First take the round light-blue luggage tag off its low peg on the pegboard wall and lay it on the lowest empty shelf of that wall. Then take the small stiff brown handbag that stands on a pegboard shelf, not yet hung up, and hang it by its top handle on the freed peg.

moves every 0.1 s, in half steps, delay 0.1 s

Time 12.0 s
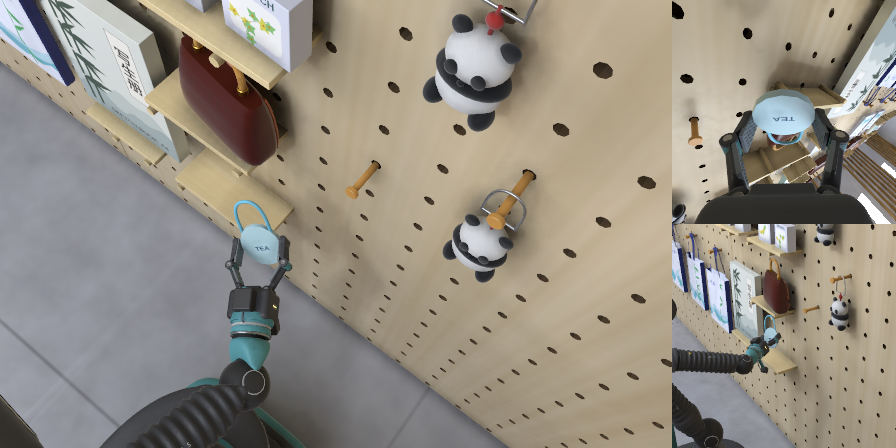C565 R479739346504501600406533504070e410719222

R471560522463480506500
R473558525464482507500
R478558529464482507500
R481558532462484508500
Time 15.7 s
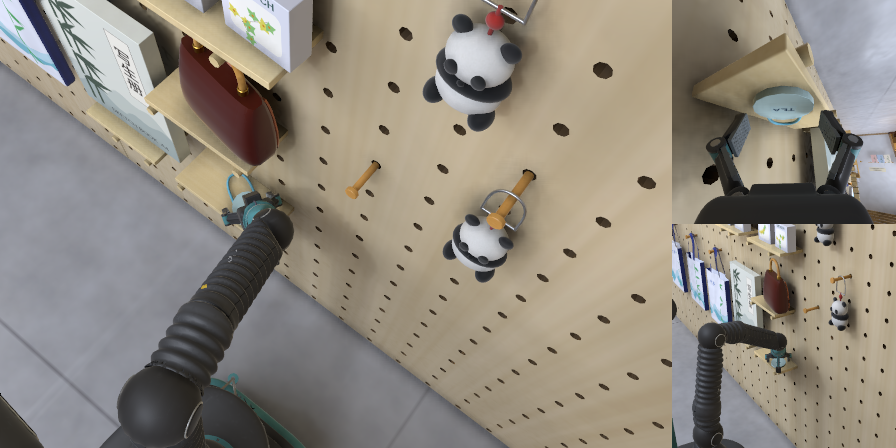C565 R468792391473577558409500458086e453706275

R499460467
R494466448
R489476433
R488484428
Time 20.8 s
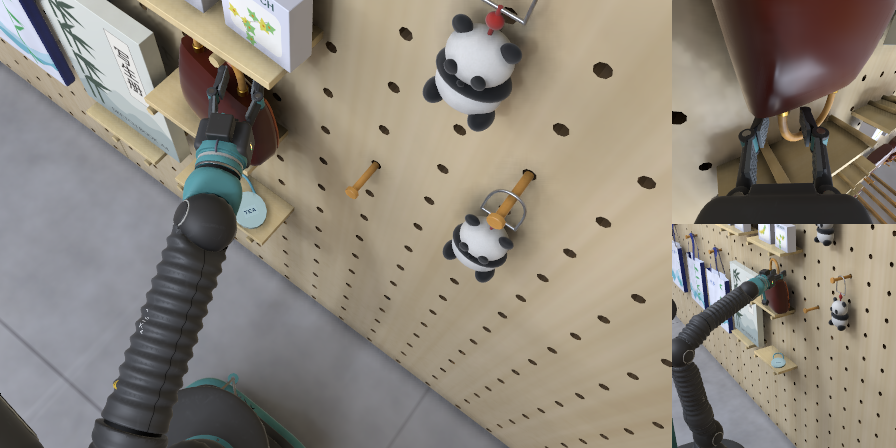C565 R474680387513500599401506513039e441707240

hold
hold
hold
hold
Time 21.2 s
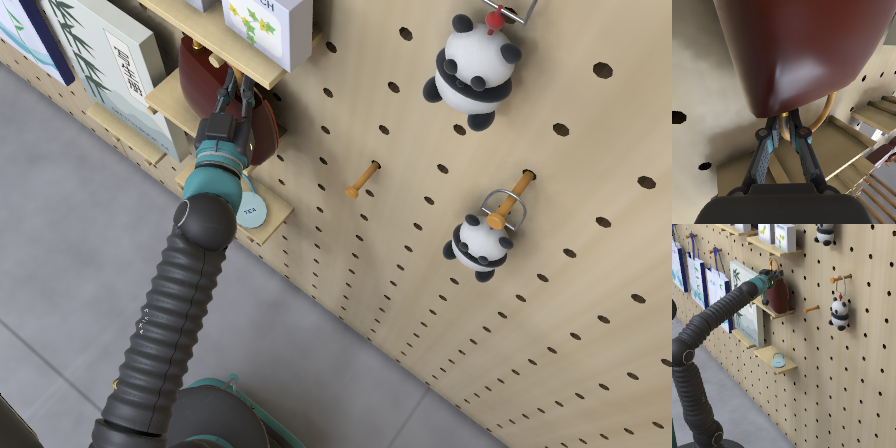C565 R474680387513500599401507513010e441707240

hold
R498486494
R497476485
R495476460
R492484438503500501500
R489490416
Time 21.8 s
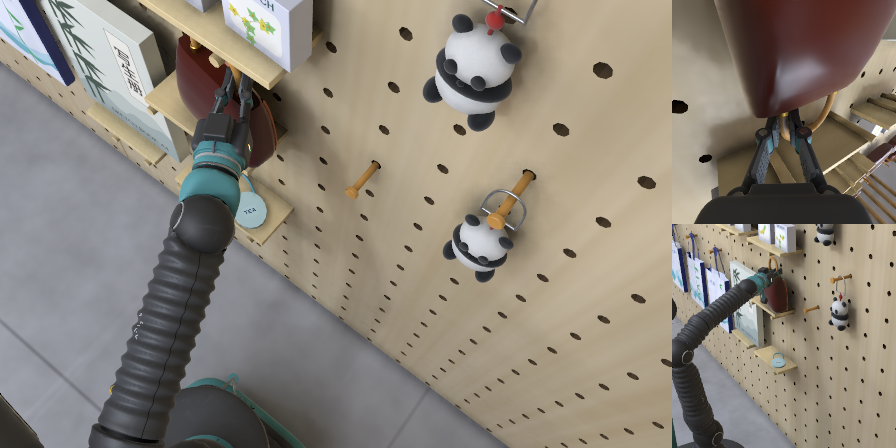C565 R473677383513501599401507513010e440707237

R488494407
R488496402
R492500405501500502500
R498516415501496502500
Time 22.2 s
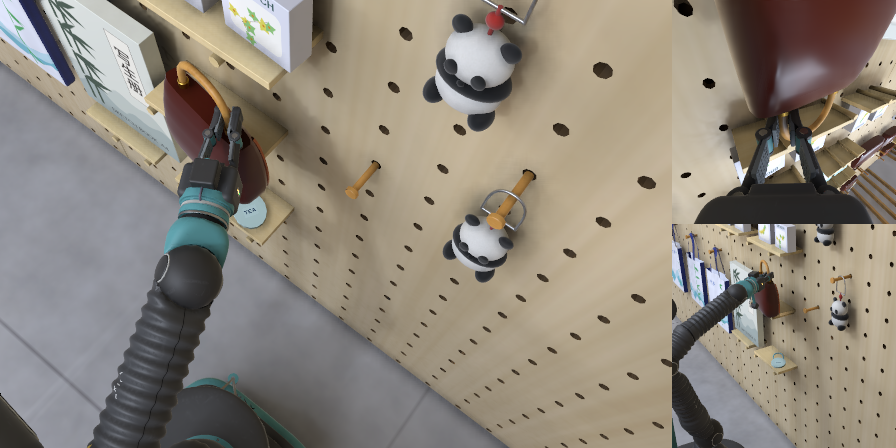C565 R471676367512500599401507512010e434712222

R505536432499490503500
R516546463499482503500
R527544487500476500500
R544536502502470499500
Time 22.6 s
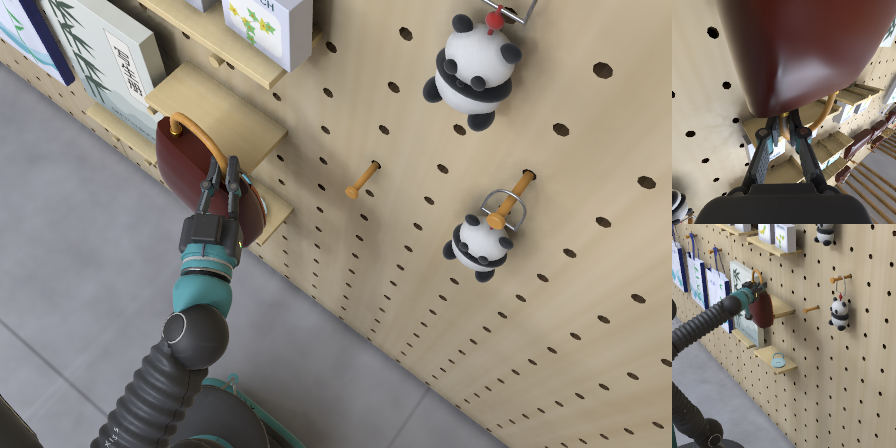C565 R471682350505501600400506505010e419717217

R559528502503464498500
R578528494502464499500
R589532479503468501500
R596536467503478501500
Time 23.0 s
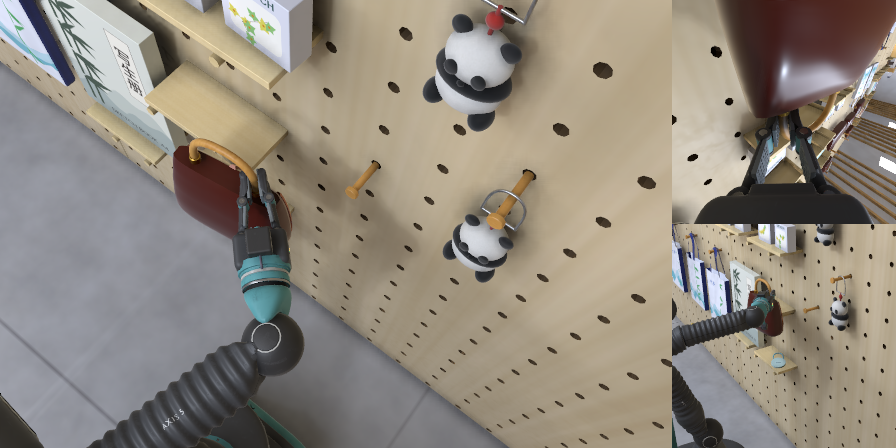C565 R480689350484501599401507484010e417711237

R599538461502490503500
R598542463502504503500
R595546470502518503500
R585546477501526502500
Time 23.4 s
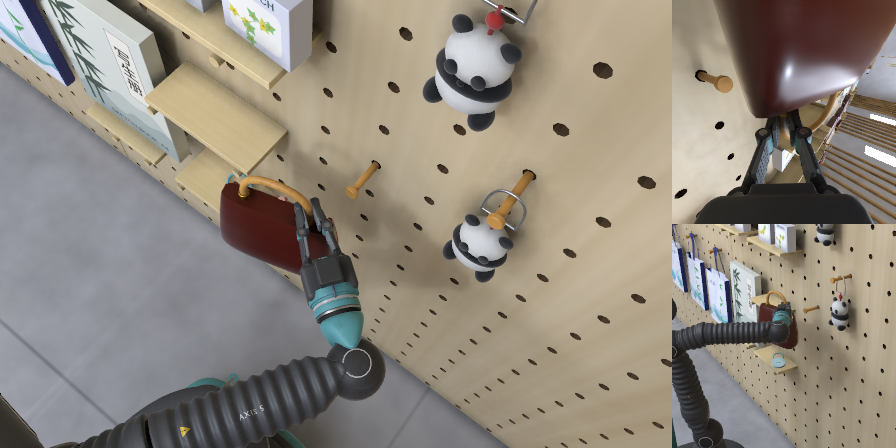C565 R500696342472500596404506472010e428707251

R573542483501530502500
R553532489501526502500
R534522494499518503500
R517510496
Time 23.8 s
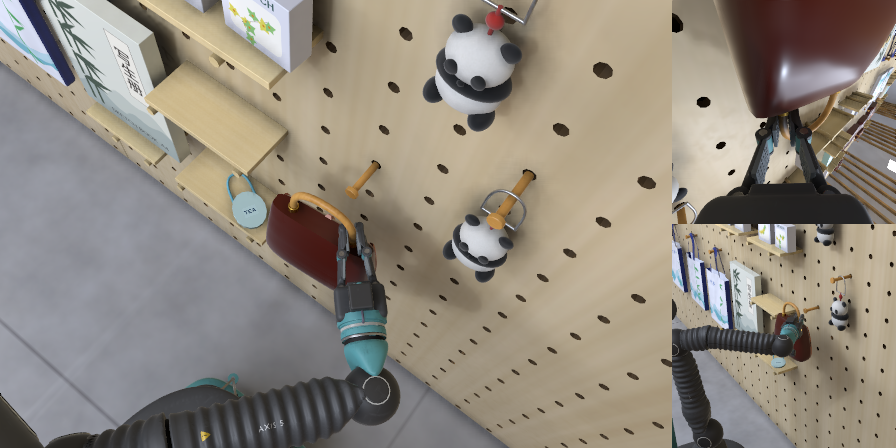C565 R516706338490499599401507490010e429706253

R506504498
hold
hold
hold
R513498516
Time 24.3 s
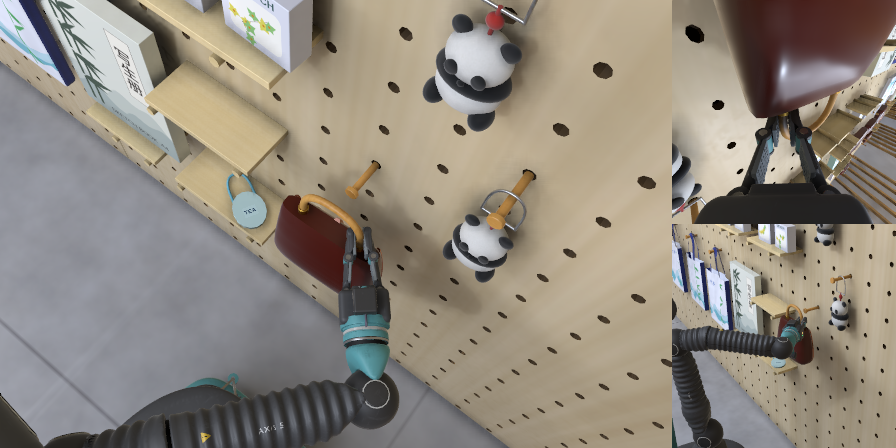C565 R519708337495500600400507495010e429706254

R524498532
R532500544
R532498544
R532500544
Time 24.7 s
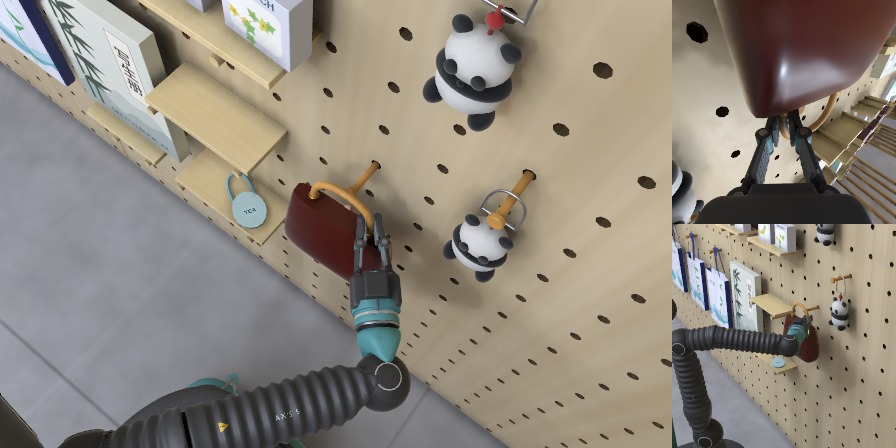C565 R523708343495500600400507495010e434706254

R528502539
R519510528
R510516515
R502520506
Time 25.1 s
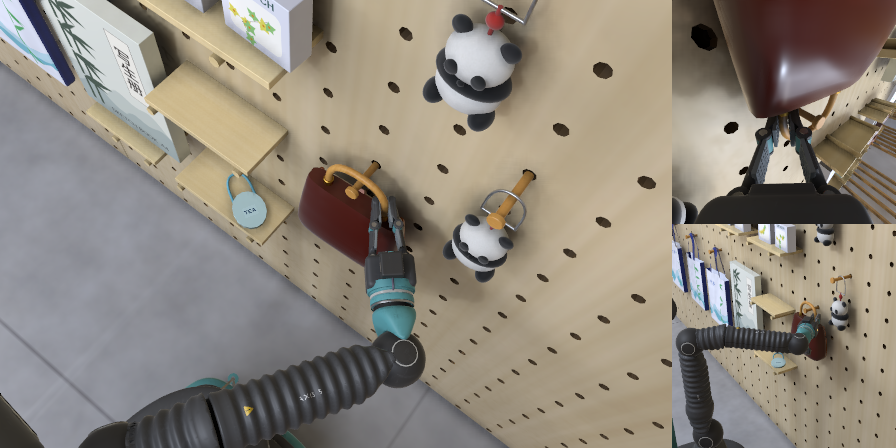C565 R529709351495500600400507495010e442705257

R499518503
R498510501
hold
hold
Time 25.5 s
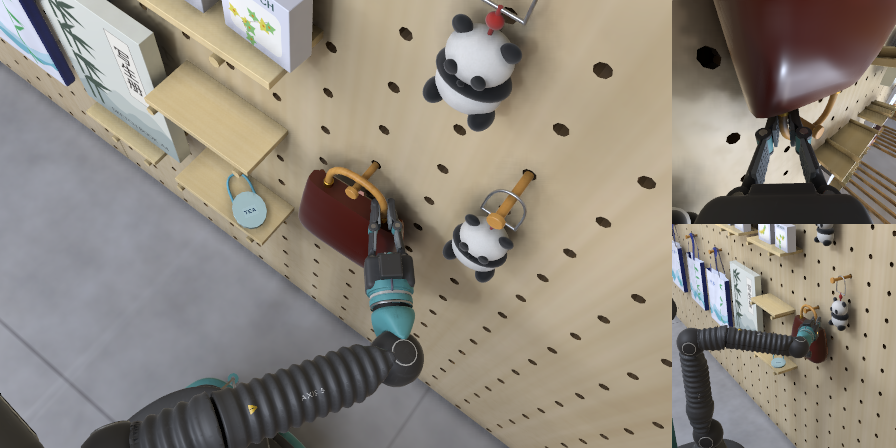C565 R529713352495500600400507495010e443705257

hold
R500500500500502500525
hold
hold
hold
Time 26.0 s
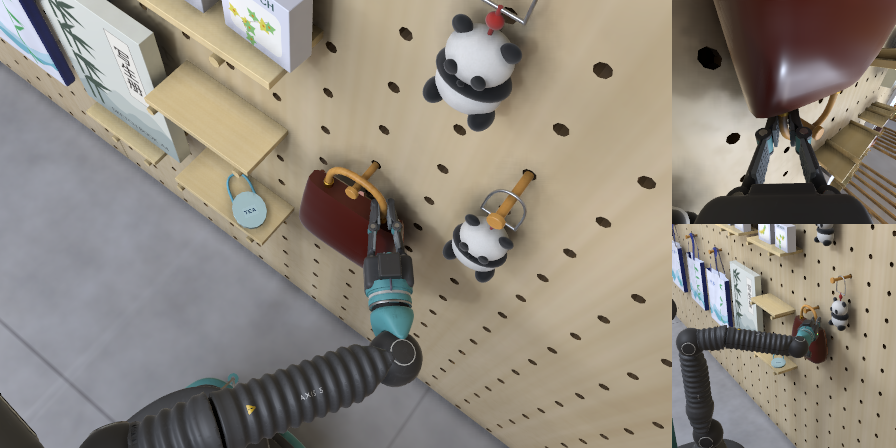C565 R529713352496501600400507496010e442705257

hold
hold
hold
hold
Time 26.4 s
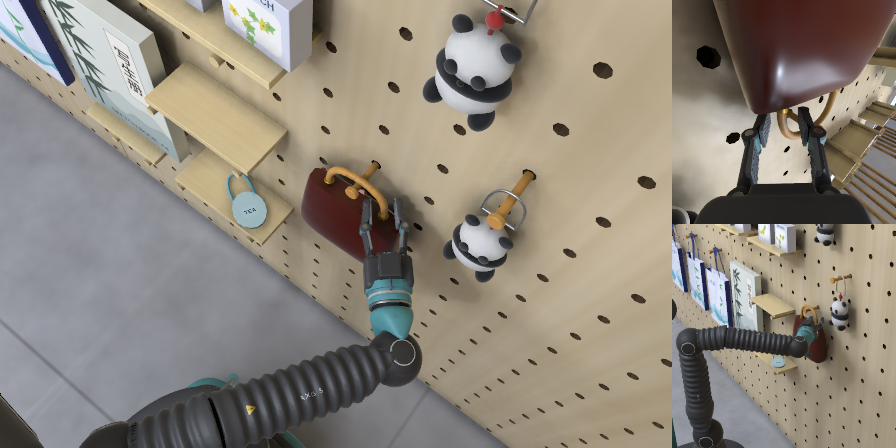C565 R529713352496500600400507496035e442705257

R501500487
R501500466
R502500446500500500506
R503500436
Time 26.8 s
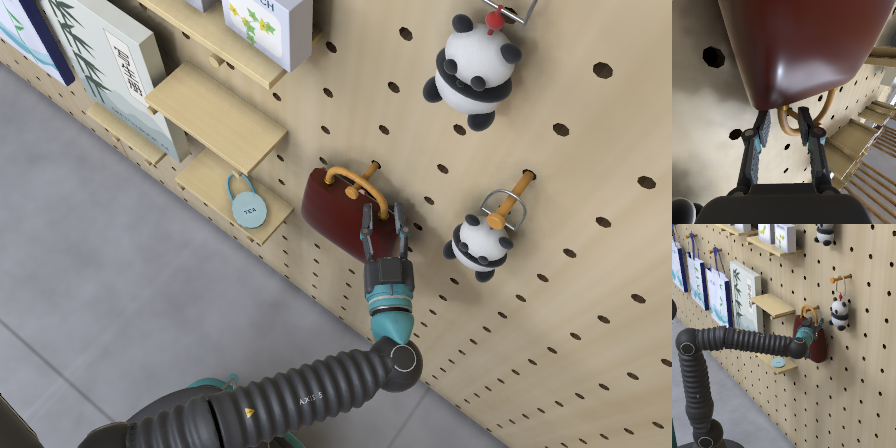C565 R529713348496500600400506496035e441705256

R503500428500498500525
R503500418
R503500421500500500523
R501498437
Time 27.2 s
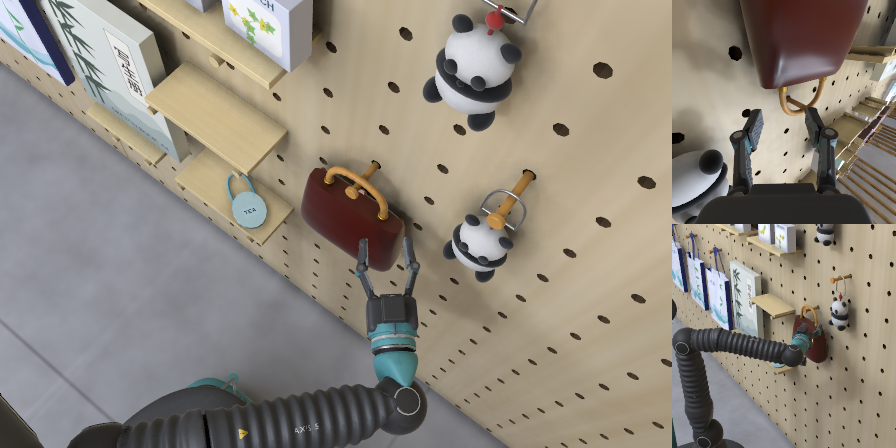C565 R530713333496500600400506496061e438705257

R501498461
R502500484
R501500497
hold
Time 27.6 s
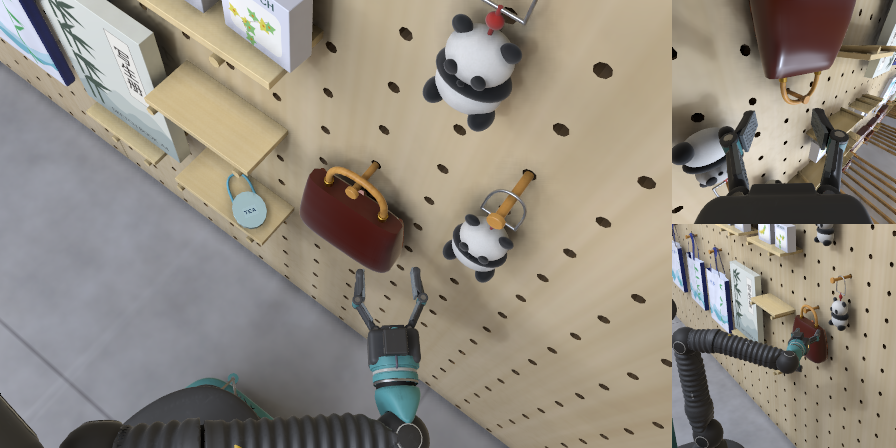C565 R530713324496500600400506496069e436705258

hold
hold
hold
hold
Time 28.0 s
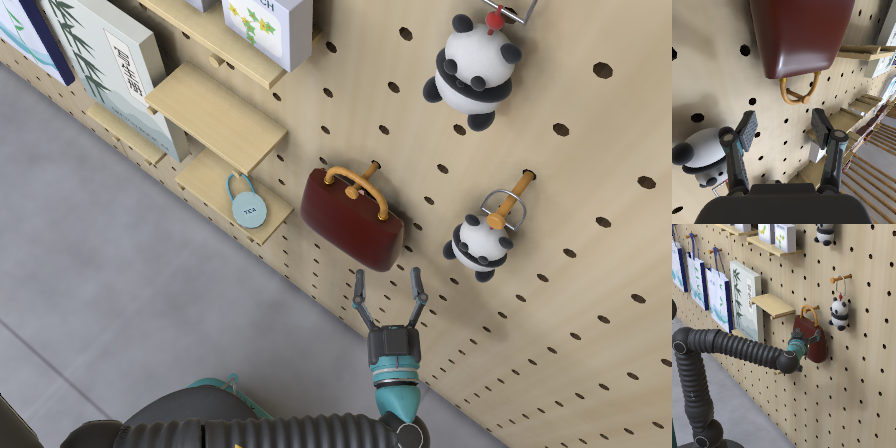C565 R530713324496500600400506496069e437705258

hold
hold
hold
hold
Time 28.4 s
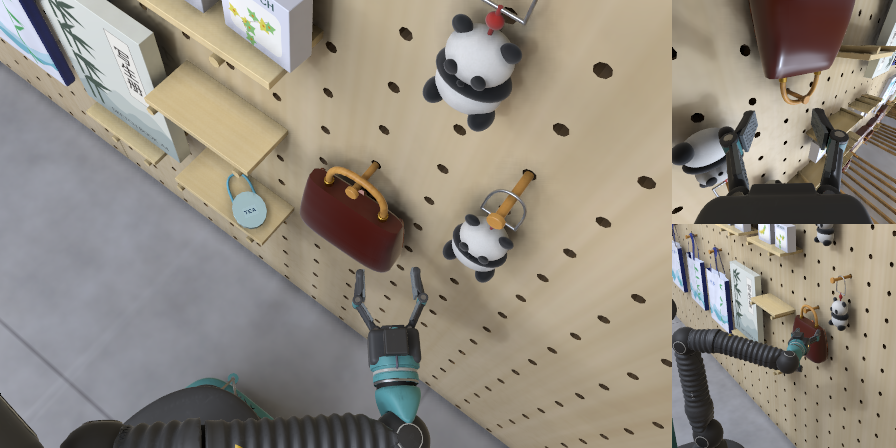C565 R530713324496500600400506496069e437705258

hold
hold
hold
hold
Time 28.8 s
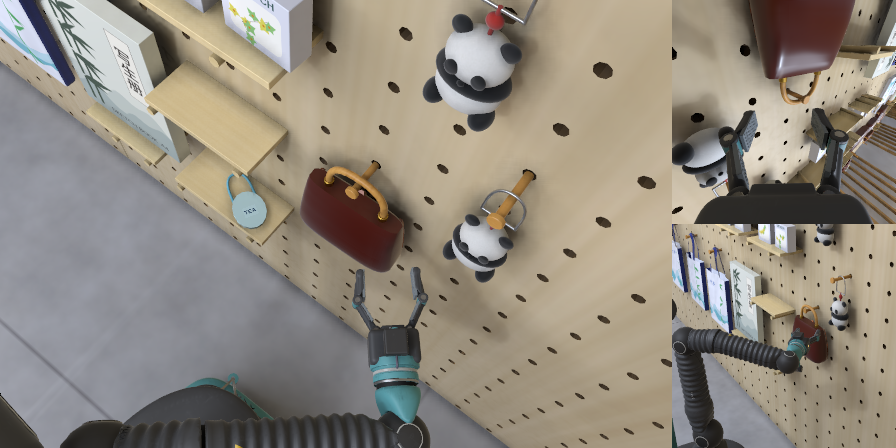C565 R530713324496500600400506496069e437705258

done
